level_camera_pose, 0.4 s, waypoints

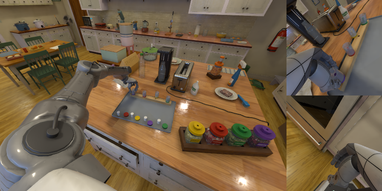R 219 1129 -329, 0 100 0, -23 0 -97, 30, tips 15 28 134, 25 74 135, 6 74 135, -11 74 131. L -89 618 801, 0 100 0, -82 0 -58, 27, tips 15 -27 134, 26 -70 135, 7 -70 135, -11 -43 71. Base. Head 35 40. Camera 1601, 0 65 76, 100 0 0
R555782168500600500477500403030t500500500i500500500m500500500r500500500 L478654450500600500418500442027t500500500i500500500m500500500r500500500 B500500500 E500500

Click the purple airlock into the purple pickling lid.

R555782168500600501477501403030 L478649450500600500418500442010t504465487i498518494m499516493r500500495
